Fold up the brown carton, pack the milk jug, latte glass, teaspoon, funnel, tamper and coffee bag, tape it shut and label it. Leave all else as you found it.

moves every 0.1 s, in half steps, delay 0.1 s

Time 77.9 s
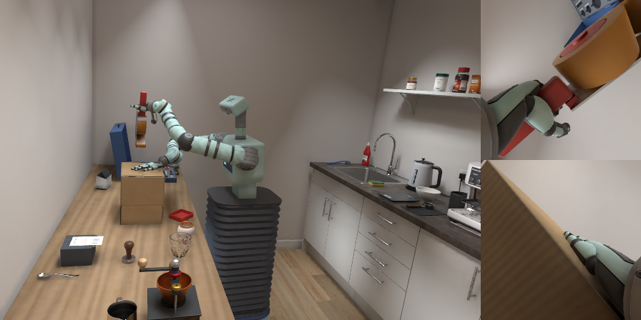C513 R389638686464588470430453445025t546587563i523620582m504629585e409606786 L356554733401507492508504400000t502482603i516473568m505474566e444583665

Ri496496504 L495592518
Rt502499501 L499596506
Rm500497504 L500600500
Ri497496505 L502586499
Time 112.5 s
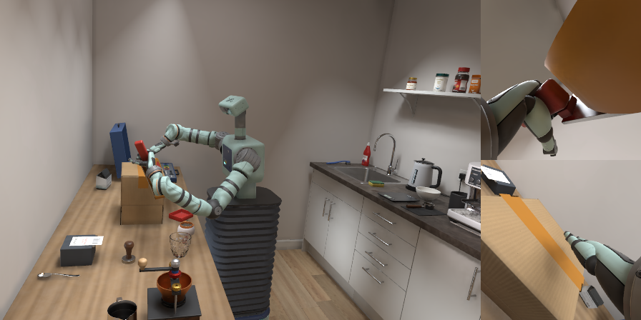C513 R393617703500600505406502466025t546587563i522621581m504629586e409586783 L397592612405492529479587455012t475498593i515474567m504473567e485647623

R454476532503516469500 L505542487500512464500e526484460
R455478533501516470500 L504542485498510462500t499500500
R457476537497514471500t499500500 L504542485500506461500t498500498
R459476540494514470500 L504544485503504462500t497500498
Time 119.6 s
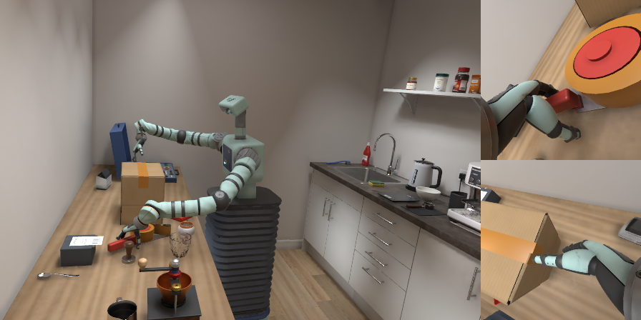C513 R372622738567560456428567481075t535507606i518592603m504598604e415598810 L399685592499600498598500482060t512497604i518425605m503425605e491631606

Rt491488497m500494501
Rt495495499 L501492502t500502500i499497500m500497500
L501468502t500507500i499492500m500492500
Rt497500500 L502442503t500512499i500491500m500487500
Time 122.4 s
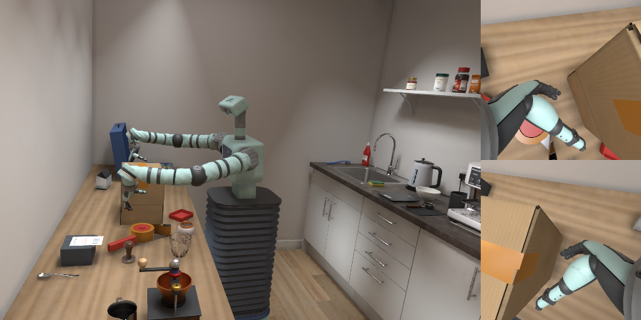C513 R367638732577548459442580485081t513490603i518587605m504590605e410604792 L394648636543550575558421519081t512511603i518411604m503410605e462607618

R494532485505500489500 L504486527500490486500
R498520489504500495500 L504490517502494492500
R502508496502500499500 L504492509
R504500499500500500500
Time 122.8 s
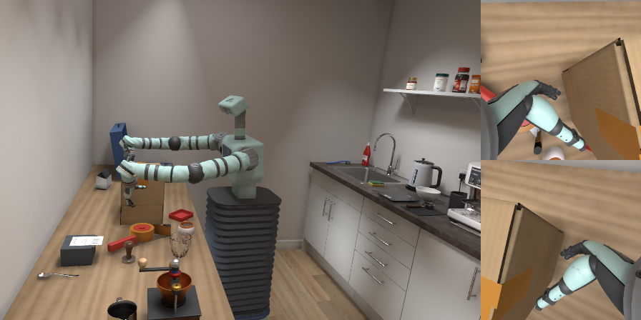C513 R365645728581543460448585488081t513490603i518587605m504590605e409605783 L393646641543544579548415521081t512511603i518411604m503410605e461606620

hold
hold
L503496501499500498500
hold
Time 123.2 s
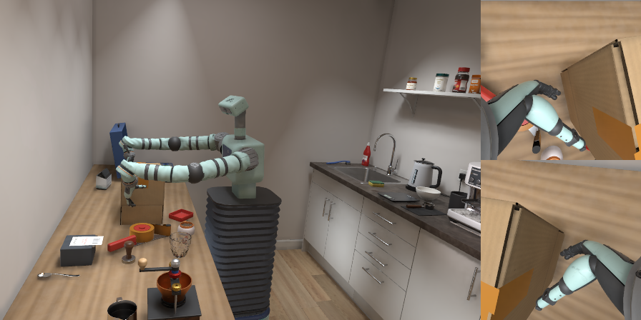C513 R365645728581543460448585488081t513490603i518587605m504590605e409605783 L393645641543544579548415521081t512511603i518411604m503410605e461606620

hold
R504496499 L506498501
hold
R506496501
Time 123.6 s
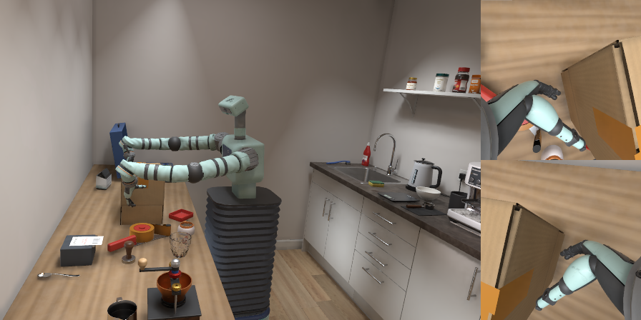C513 R365645728581543460448585488081t513490603i518587605m504590605e409605783 L393645641543544579548415522081t512511603i518411604m503410605e460605620

hold
hold
R511496485 L499496523
R518496470 L494496541
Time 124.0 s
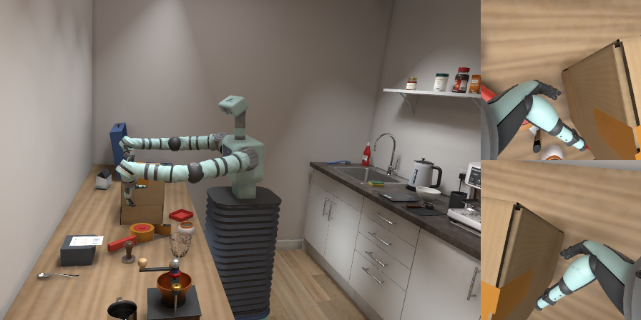C513 R365645728581543460448585488081t513490603i518587605m504590605e409605783 L393645641543544579548415522081t512511603i518411604m503410605e460605620

R517496469 L494496541
R514492474 L495492532
R512484482499500503500 L500484522499500503500
R512474489497502507500 L502476513498500508500t501500500
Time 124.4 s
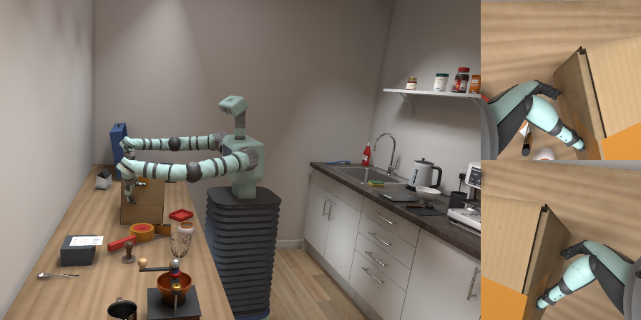C513 R368644721580544460448584488081t511490603i516588604m504590605e409606782 L391644649543545578548415522081t508511603i517410604m503410605e459606622

R514464493492502517500i501501500 L505464511495500518500t505500500
R517458496490500528500t504499500 L512458511493500529500t508500501
R519458499488500532500 L514460510491500533500t510500501i503501501
R522464500487500533500t507498500 L514464510489502534500t511500501
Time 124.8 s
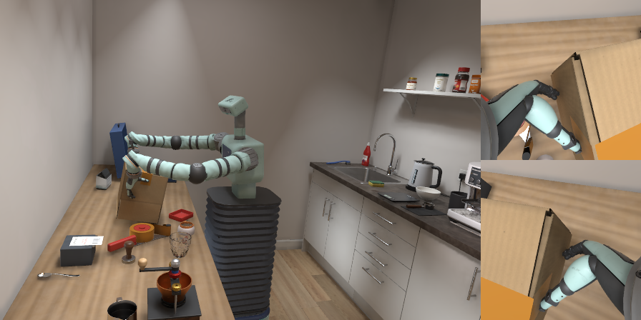C513 R370637721570556456433572484081t508491603i515590604m504590605e410605795 L392637650534557575563427527081t506510603i515410604m503410605e467605613

R519472499488500532500t508497500i504500500 L514472510492502534500t513500501
R519478499488500532500t509497500 L511478509492500534500t513500501i504502501
R521482498489502534500t510497500 L511482509491500533500t514500501
R521486498489502534500i505499501 L514486510491502533500t514499501i504501501
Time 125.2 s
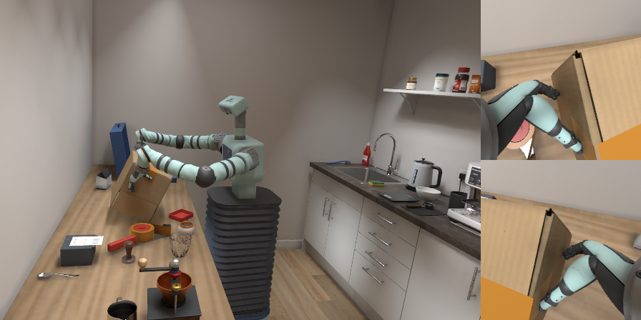C513 R373633722553569451416551480081t509490603i515589604m504590605e414606807 L394633650518570569580449531081t508511602i517411604m503410605e476606606

R523490499488500532500t511497500 L515492511492502534500t515498501
R523496499488500532500t512498500i506499501 L515496511492500534500t515498501i504501501
R522502497489500534500 L516500513491500533500t515498501
R524506496489500534500t512498499i506499500 L516506513493500532500t516497501
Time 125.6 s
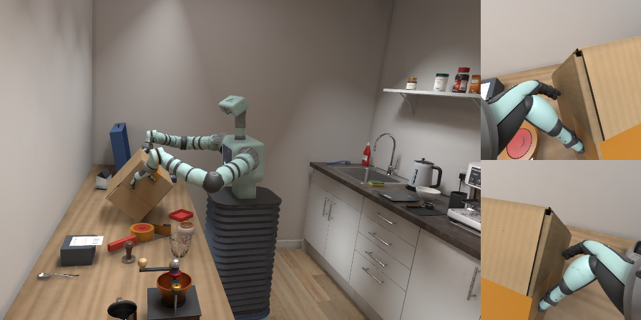C513 R375633723534576445406526478081t510489603i516589604m504590605e419610816 L396633651499578563591474533081t510512603i517411604m503410605e485611601

R525510497488500532500t512498500i507500500 L515512511494500533500t516497501
R525514497488500535500t513498500 L516516513492502534500t517497501i504500500
R525520495489500534500t513499500i507501500 L516520513492502534500t517496501
R525526495489500534500t512500500i507502499 L515524514492500534500t517495501
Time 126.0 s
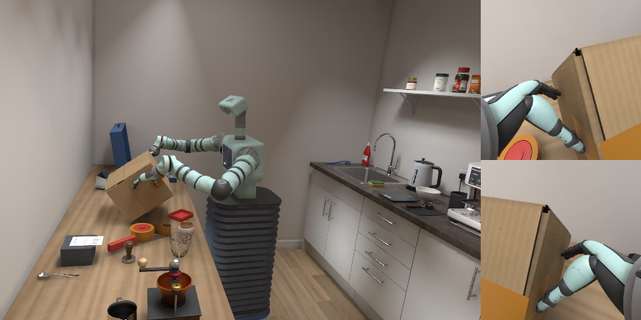C513 R379636724514578439403499477081t512488603i517587605m504590605e426617823 L399637651480579558595500532081t511513602i518412605m503410605e495618599

R525530495489500534500i507502499 L516530516492500534500i504499500
R525534495488500532500t511500500i507502499 L516534516494500533500
R525538495488500532500t512501500 L516538516494500533500t517494502i504499500
R527544494489500534500i507503499 L516542516494500533500t518494502i504499500
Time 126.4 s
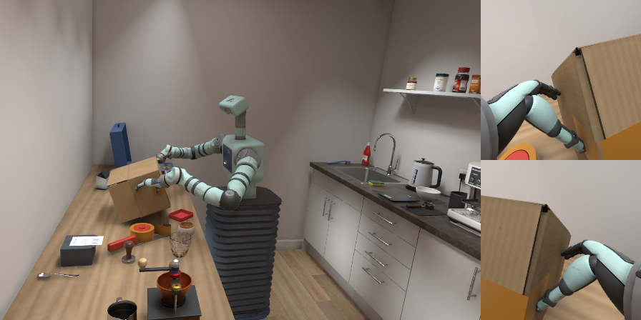C513 R382644725494574433406473479081t512488603i517587605m504590605e436631827 L402644652460576552591527530081t511512603i518411604m503410605e505631601

R527550494490500536500 L516548516495500535500
R524552493489500534500t513501500i507503499 L515552514494500533500t519494501
R522550493491500526500 L512550514495500525500t519495501
R516542491494500516500 L507542514498500518500t519495501
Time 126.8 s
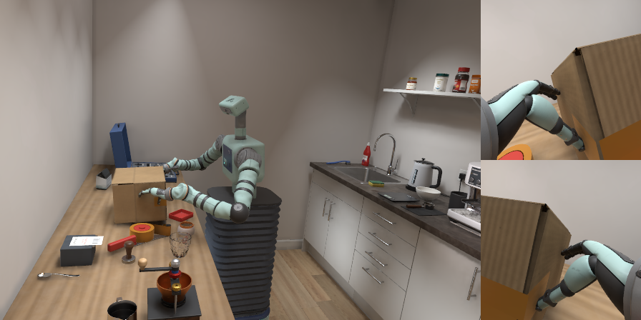C513 R385654726477566429415450482081t513489603i518589604m504590605e451647826 L405655652444568548583549527081t511510603i518409604m503410605e516645608

R510526490t514500500i507502499 L502524513
Lt519495501i504502501
R505502487498500501500t513500500 Lt519496500
R505500487t513500500 L498504511i502503501
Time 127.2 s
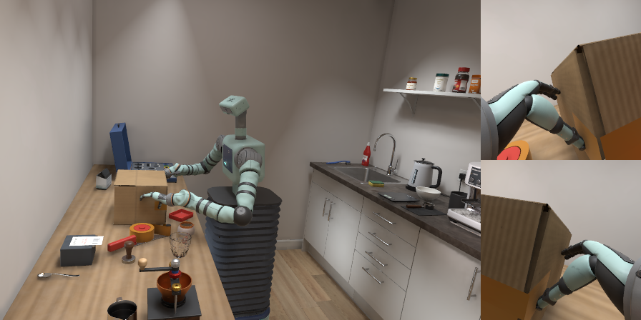C513 R386658726474565428417448482081t513490603i518590604m504590605e454650825 L405658652442566548581552526081t513510603i519409603m503410605e517647610

Rt512500500i507501500 Li502504501
R505498489 L500504510i501504501
R501498502t511500500 L502502496i501505502
R497498517499500498500t511499500 L505502482504496499500i500505502
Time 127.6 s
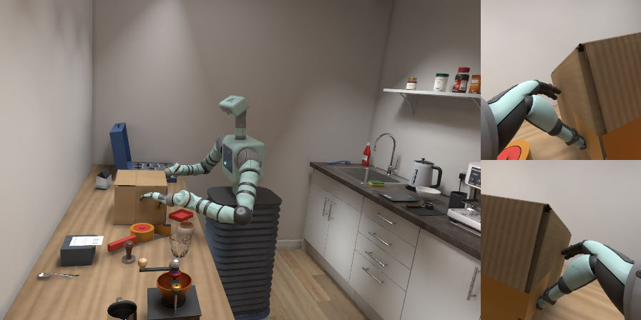C513 R386658727475565428417448482081t515490603i521590604m504590605e454650825 L405658651443566548581552525081t517510603i520411604m503410605e518647609

R493498522502500489500t509499500 L501500480505496489500t515496500i499502501
R491498516504500478500t506500499i501500500 L499498484507498478500t507497500i498499500
R490500507507500471500t496500500i495499500 L495498489508498470500t492502500i498498499
R491500501509500467500t491500500i494499500 L493498493508498466500t486504500e460438467
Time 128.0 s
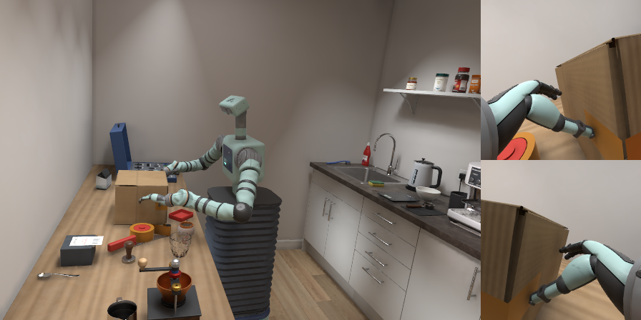C513 R384658730485570430410461481081t523489603i523590604m504590605e448641829 L405659648452571551588538529081t529507604i519413605m503410605e515639604

R490498500511500466500t490500500i495499500 L492498496508500466500t486504500e455434470
R492498498510500464500 L492498496508500466500t490502500e455438477
R493498500508500466500 L492498496508500466500
R493498500509500467500 L493496497508500466500
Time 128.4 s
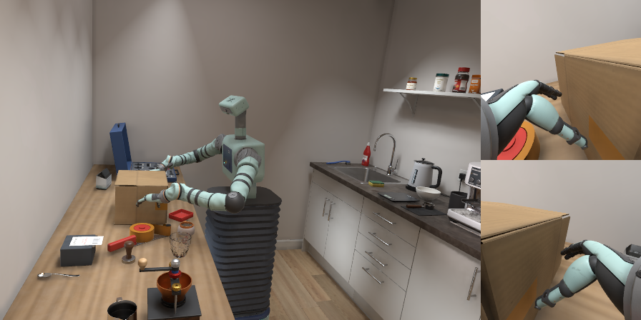C513 R382659730502576435403485479081t514489603i518589604m504590605e440632829 L404660647469577556594515531081t515510603i518414605m503410605e508629599

R492498498511500466500t499500500 L492498498508500466500
R492498498510500464500 L492498498508500466500
R492498498508500466500 L492498498508500466500
R492498498508500466500 L492498498508500466500
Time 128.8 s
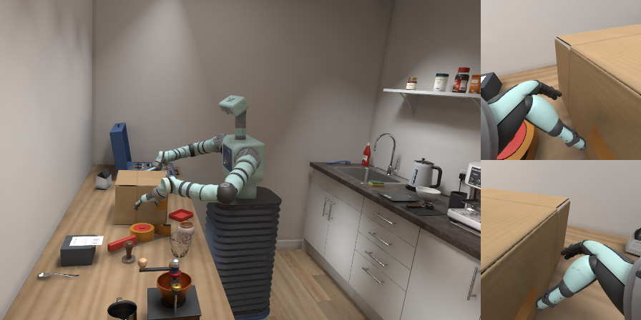C513 R381660729522577441403512479081t513489603i518589604m504590605e431622826 L402660647490579561594488531081t513510603i518414605m503410605e498619598

R492500498510500464500 L492500498508500466500
R492500498509500467500 L493500497508500466500
R493500497509500467500 L493500497508500466500
R493500497508500466500 L492500498508500466500
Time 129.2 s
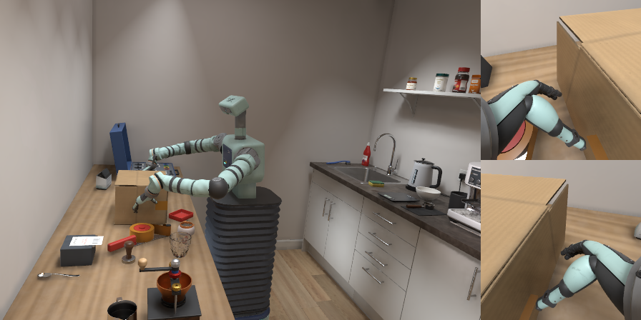C513 R379660729545572447411542482081t513489603i518589604m504590605e423616819 L400661646513573567586458529081t513510603i518414605m503410605e486614601

R493500497508500466500 L492502498508500466500
R493502497510498464500 L492502498509500467500
R492502498510500464500 L493500500509500467500
R493502497509500467500 L493502500508500466500
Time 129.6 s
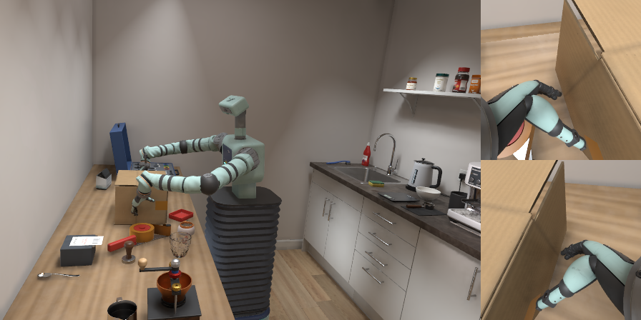C513 R377661729562562451424563484081t513489603i518589604m504590605e419615812 L399661646529563572573437525081t513510603i518414605m503410605e478613606

R493500497509500467500 L493502497508500466500
R493502497509500467500 L494502499506500467500
R498502494508500470500 L493502505506500469500
R499500488507500475500 L493500512506500474500
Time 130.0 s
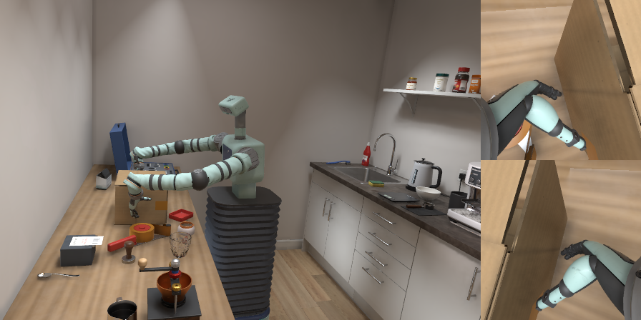C513 R376661727577545455445583490081t513489603i518589604m504590605e413613798 L397662646546546576552417520081t513510603i518414605m503410605e464611618

R504498481504500485500 L496498519503500486500
R509494477501500497500 L497494524
R509484482 L499484520
R505474487499500506500 L500474514499500506500i500497499
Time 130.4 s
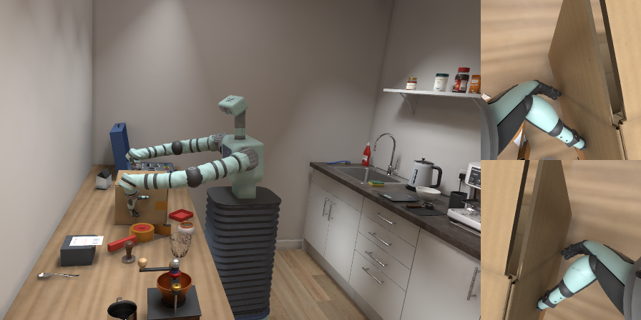C513 R377660724580541456451587492081t509489603i518589604m504590605e412613793 L395661650549542576546413519081t511510603i517413605m503410605e460611623

R502464489495500518500t504500500 L500464510496500519500
R502458492492500530500t507500501 L498458508494500531500i503498499
R505458494490500536500t509499501 L500458507492500534500t505502500
R505462494490500536500t510499501i503498501 L502460506493500536500t507503500
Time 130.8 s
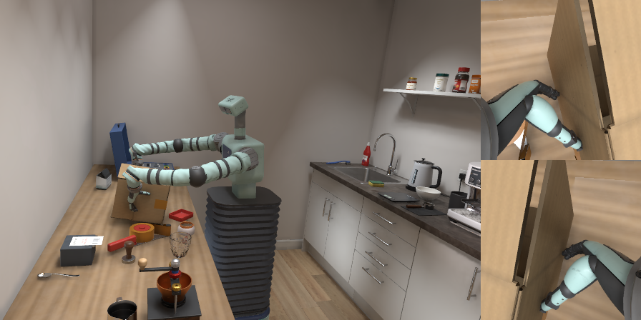C513 R376653723570554454435575488081t507490603i516590603m504590605e413610801 L394654650539555574561425523081t508509603i515412604m503410605e467608614

R504466495489500534500t511499500i503498501 L502466506493502536500i504498500
R504470495489500534500t512499500 L500470507493502536500t508503500
R505476494490500536500t513500500i504498501 L503476508493500536500t509503500i505498500
R505480494490500536500t513500501 L503478508493500536500t510503499
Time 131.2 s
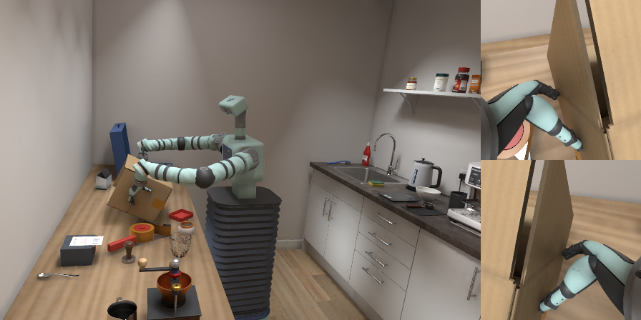C513 R375648723554568450417553483081t509489602i517589604m504590605e416609809 L394649650523569569579445528081t509509603i515411604m503410605e475607606

R507482493489502534500t513501501i504497501 L504482509493500536500i506499500
R510484493489502534500t513501500i503498500 L504484509492500537500t511503499i506499500e531504479
R510488493489500534500t514502500 L505488511493500536500i507499500
R510494493489500534500t515502500i503496501 L505492511493500536500t512503500
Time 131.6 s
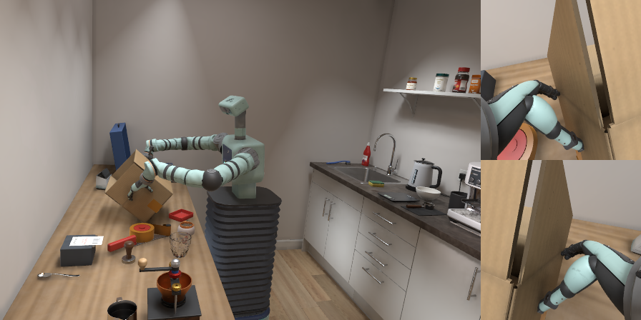C513 R375646723535576444406528480081t510488602i517588604m504590605e420610817 L394646649504577564590470531081t510510603i516411604m503410605e483608601

R510496493489500534500t514503501i503494502 L505496511494500538500i507499500
R512500492491500533500i503493503 L508500512494502538500t512502499
R512504492489500534500t515505501i503492503 L509502513492502537500
R513508491489500534500t514505501i503491502 L507508514492500537500t511501499
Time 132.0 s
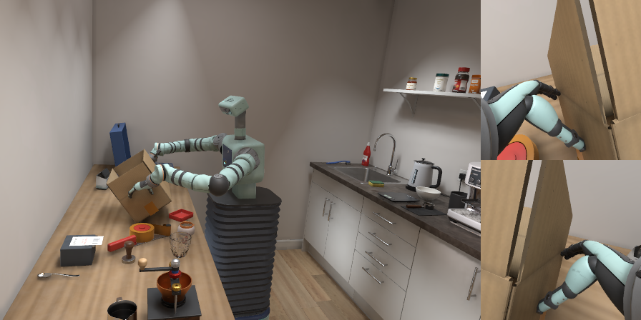C513 R375647723514578439402501479081t511487602i518586605m504590605e425616822 L394647649483580558595498531081t512511603i518411604m503410605e491612598

R514512493489500534500t515506501i503494501 L507512514493500536500t512501499
R514516493489500534500t512507502 L507514514494502538500t511500499
R513520491489500534500t512508502i503492502 L507518514493502539500
R513524491489500534500t511509502 L507524514492500537500i506498499
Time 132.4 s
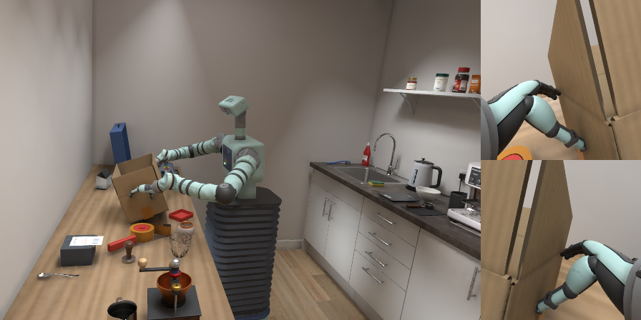C513 R376650723494575434406474479081t512487602i517586605m504590605e432627825 L395651649462576553592525530081t513511602i518411604m503410605e499624599

R513530491489500534500t510510503i503490503 L509530516493500536500t508499500
R513534491489500534500t507510503 L507532514495502535500
R509530496491500523500i503491502 L507528507496502527500t504499500
R505522504496500512500t507509502i504493501 L507522500497500514500
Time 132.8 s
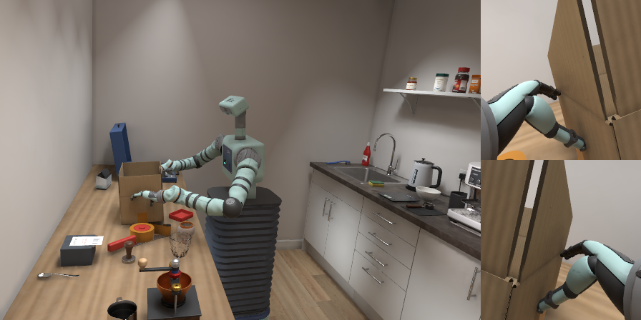C513 R377657723478567429414452482081t511490603i518584606m504590605e443643823 L396657649445568549583547528081t514511602i519411604m503410605e507640605

R500514517t506507501i503494501e513502508 L507514485499500506500t500498500i504498499
R495506528t502503500i502498500 L509508474t502499500
R496500519t500497500i499505499 L506500481t499500501i498498499
R500496507t498494500i497508499 Lt499501501i496498499
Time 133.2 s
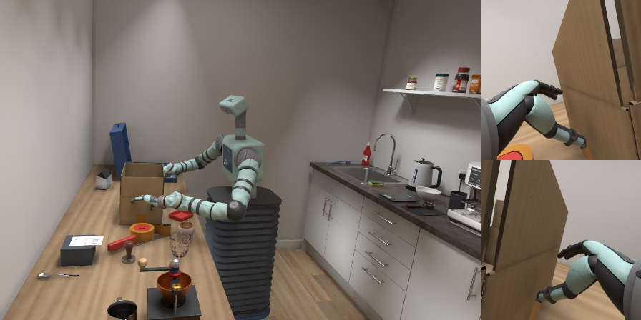C513 R376660727476566429415451482077t516495604i520580606m504590605e445642826 L397660645444567549582549528081t515510602i522412605m503410605e510640605

Rt498494500 Lt498501501
R503496501t500496499i498506498 Lt500501500i497498499
Rt498499500 Lt499500500
Ri500503499
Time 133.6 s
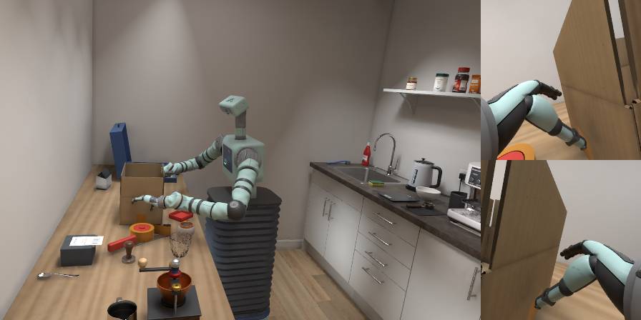C513 R376659728476566429415450482081t515489603i517588604m504590605e445642826 L397660645444567548582549528081t514511603i518414605m503410605e510640605

Rt498500500 Li500497499
R500498500
hold
hold
hold
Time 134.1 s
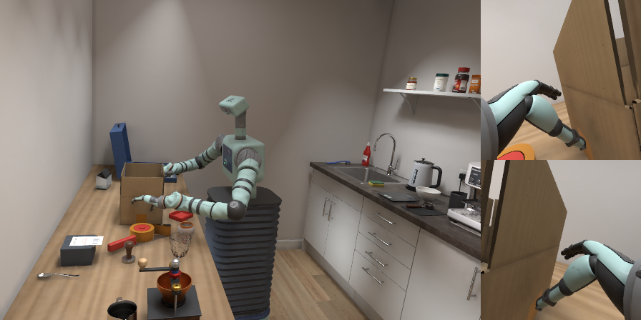C513 R375659728476566429415450482081t513489603i518590604m504590605e445642826 L397660645444567548582549528081t513510603i518412605m503410605e510640605

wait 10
R501456512500498500500t500504501i500497501m500499500 L505460489t500496501i500501500m500501500
R498416518503496498500t500509501i500491501m500495500 L505426479496502501500t500491501i500505501m500505500
R499408513513492491500 L505422487483506500500t500491501i500504500
R499412503523488487500t500506500i500494500m500495500 L502430496472510498500m500505500
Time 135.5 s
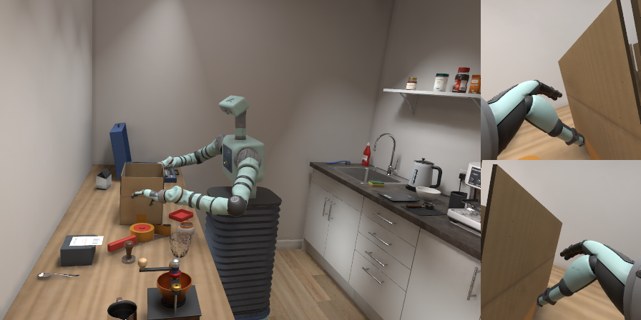C513 R375648730479568430415452479077t513495604i518583605m504587605e441634829 L398650643444568547583550525076t513504604i517418606m503413605e510633601

R499414498528486484500t500505500i500494500m500495500 L498438501467512498500t500495500m500505500
R501416497529484482500t500506500i500494500m500495500 L498442504467512498500t499495500m500505500
R504416495528484481500t500506500i500494500m500495500 L501442504466512497500t500495500i501494498m500505500
R504416492528484481500t500506500i500494500m500495500 L502442506466512497500t500494500i501492498m500505500e476412490
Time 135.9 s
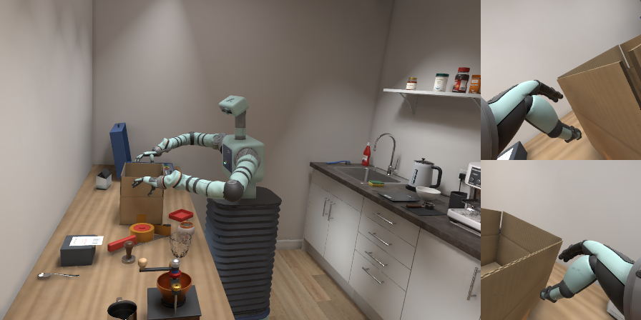C513 R375629730497585447413472459062t513503604i518575605m504580605e428596830 L397636642450581531585552502064t513497604i517420607m503420605e504610594

R510424483526482482500t500506500i500494500m500495500 L502444506467512498500t500495500m500505500e478418496
R516436474523478484500t500505500i500494500m500495500 L500444507466512499500t500495500m500505500
R522456465518472488500t500505500i500495500m500495500 L496446508466512497500t500496500m500505500
R526474460514468488500t500505500i500495500m500495500 L492450513466512497500t500496500m500505500
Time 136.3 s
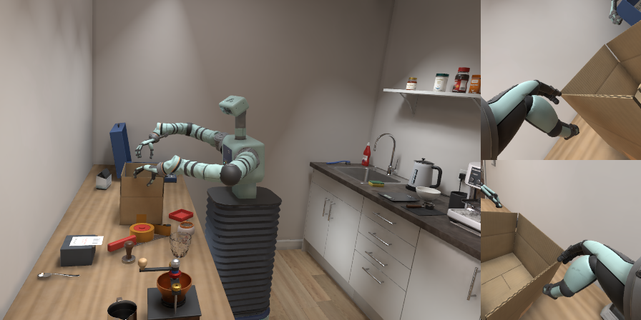C513 R378616725514592465420490441049t513509604i517568605m504574605e422585822 L397624643453588513586548481059t513491604i518413605m503426605e499593594

R528486459512466489500t500505500i500495500m500495500 L486456519469516497500t500496500m500505500
R529494458512466492500i500495500m500495500 L481464525472522498500t500496500m500505500
R529498458508466494500t500504500i500496500m500495500 L474468530474524498500m500505500
R529500458505466494500i500495500m500495500 L472472534474524498500t500497500m500505500
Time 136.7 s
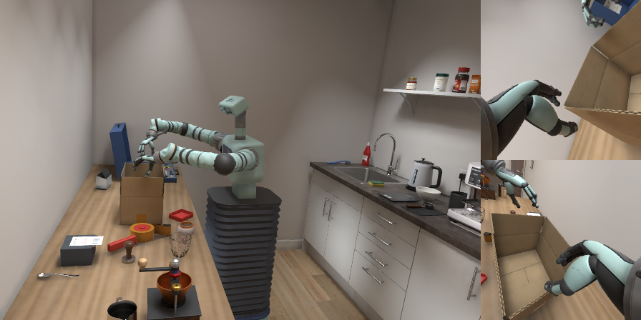C513 R384615717527594477435500424039t513514604i517562605m504569605e417585814 L393617647456590501583541461053t513488605i518413605m504431605e494587596

R529500461505464494500t500504500i500496500m499495500 L473476535474526498500t500497500m500505500
R527500462504464495500t500504500i500496500m499495500 L472480536476526500500m500505500
R526498463502464496500i500496500m500495500 L470486535477526501500t500497500m500505500
R527498465502464499500t500504500i500496500m500495500 L474494533477528501500m500505500
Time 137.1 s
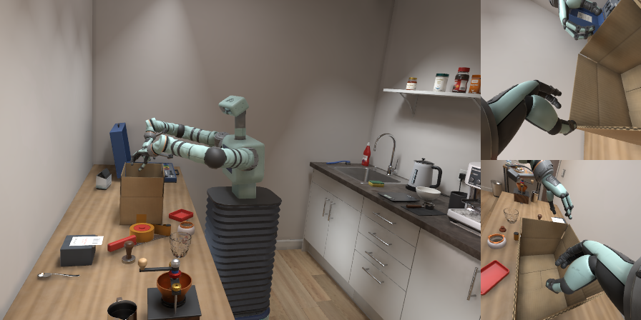C513 R391615708536593491462506408028t513518604i517557605m503562605e411588800 L385613655456590491572529436046t513484605i518413605m504438605e481582603

R527498465502464499500t500504500i500496500m500495500 L475500531477528501500t500497500m500505500
R527498465499466498500t500504500i500496500m500495500 L475504531478528503500m500505500
R527500465496466498500t499504500i500496500m500495500 L475504531481530504500t500497500m500505500
R526500467496464498500t499504500i500495500m500495500 L477506530481530504500t500497500m500505500
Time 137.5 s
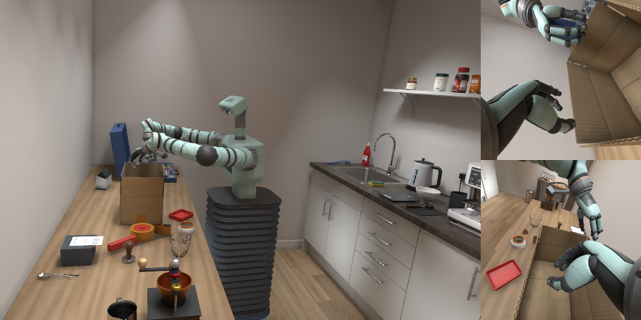C513 R397615700538592501489506401019t513523604i517552605m503556605e409590788 L378614661453587486555517418040t513481605i518413605m504444605e472583609

R525498469496464501500t500504500i500495500m500495500 L478508527479528505500m500505500
R525500469496464501500t500504500i500495500m500495500 L478508527480528506500t500497500m500505500
R526502467493464500500t500505500i500495500m500495500 L478508527482530505500t500497500m500505500
R524504471493468500500t500505500i500495500m500495500 L481508525483528504500t500497500m500505500
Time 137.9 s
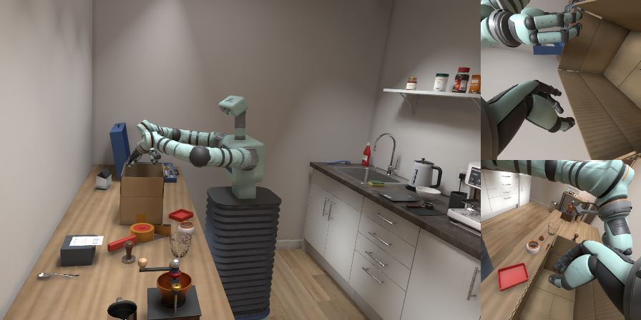C513 R402616693537592508518502402008t513528605i517546605m503550605e408593777 L372616667447583485534505406034t513478605i518413605m504451606e464586615

R514502485496482501500t500505500i500495500m500495500 L490504517491518504500t500497500m500506500
Rt500505500m500495500 Lt500497500m500506500
R504496502500500500500t500505500m500495500 Lt500497500
Rt500505500 Lt500497500
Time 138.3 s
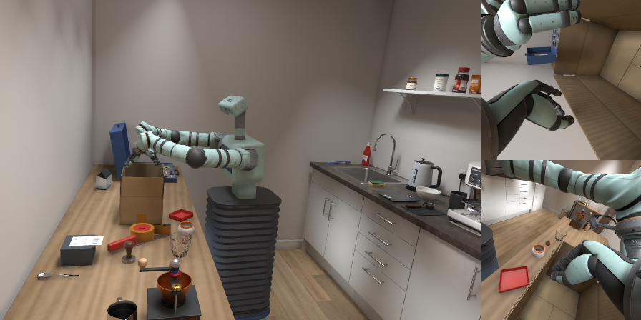C513 R403617691537593510526500403000t513533605i518542606m503544606e408593773 L370617669444582486526501404027t513475605i518413605m504457606e462587617

R503498501t501510496i499493497m500496498 L503498501t499496500
Rt503523490i498484493m501492496
Rt502514494i499490496m501495498 Lt500496500
Rt501506498i500495498m500499500 Lt500496500
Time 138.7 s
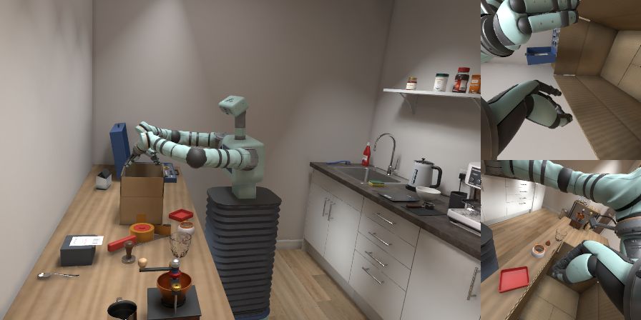C513 R403617691537593510525500403000t512537604i518541605m504540605e408594773 L370617669444582486526501404023t513471605i518413605m504458606e462587617

Rt501501499i500499499m499501500 Lt500496500
Lt500496500
Rt501502499 Lt500496500
Rt501504499m500499500 Lt500496500
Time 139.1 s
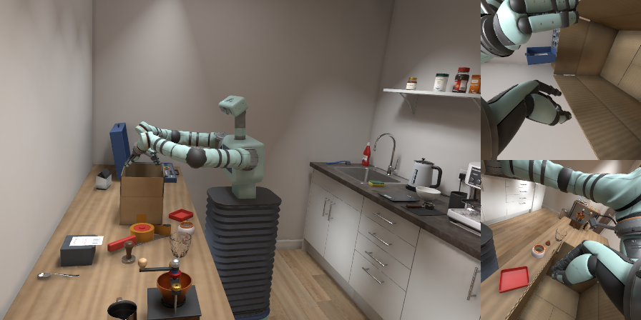C513 R403617691537593510525500403000t512534604i518540605m503541605e408594773 L370617669444582486527501404018t513466605i518413605m504458606e462587617

R504516502 L503516501499500498500t500495498i499505502m500502499e498502504
R506546501 L503546501501502494500t502482491i499515503m500507496
R514556503t501503499i500501500 L498554501501502494500t500499500i500504500m500501500
R524548503499502503500 L489548498501502494500i500500499
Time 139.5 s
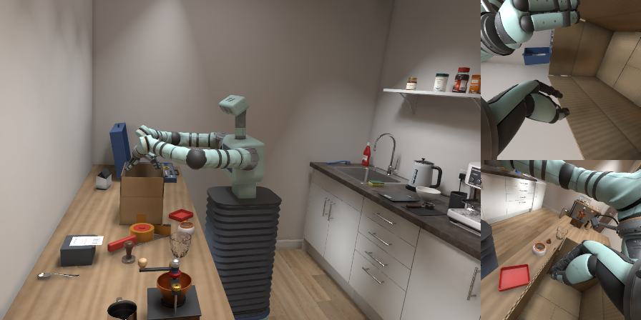C513 R404624691537593510525500403000t512534604i518540605m503541605e408596774 L371624669447583487526501403003t514457601i517422607m503461604e462589617

R539532507497502507500 L477530494i500497498m500497501
R556516515498502511500 L467512494499500503500i500502499
R566512518497500517500t500504498e501504540 L463504492498500508500i500504500
R568518519495500521500i501501500 L463504492497500509500i500505500
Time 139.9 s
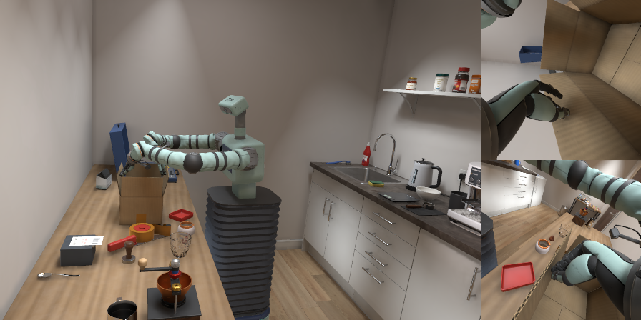C513 R415631693528596507524500403000t511534604i518540605m503540605e409602783 L363631667446583487525501403007t514461604i518422605m504461604e458595623

R565530516495500521500 L464506490498498508500i500505500
R558540514496498522500t501503499 L466508492498498508500i500505500
R550552512495498525500 L471512493497500507500i500505500
R538560510494500526500 L474514494499500506500i500505500
